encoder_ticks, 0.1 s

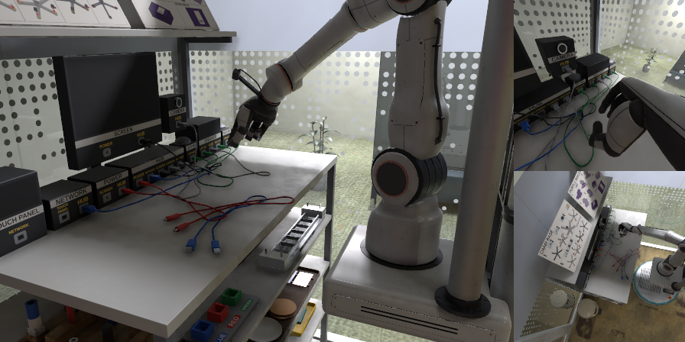R joints 27 -4 127 -12 13 51, 593 -224 105, 45 23 -86, 45 -89 0, 10, tips 24 44 155, 25 89 157, 9 61 105, -14 57 94, -30 56 85. Torso joints 442. Base. Camera 2 883 415, 39 -87 -30, -91 -41 -1
2354,2002,3488,1910,2197,2630,10,24,44,155,25,89,157,9,61,105,-14,57,94,-30,56,85,442,0,0,2048

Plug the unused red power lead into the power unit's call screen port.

2353,2002,3488,1908,2197,2631,10,24,44,155,24,89,157,9,62,105,-14,57,94,-30,56,85,442,0,11,2048
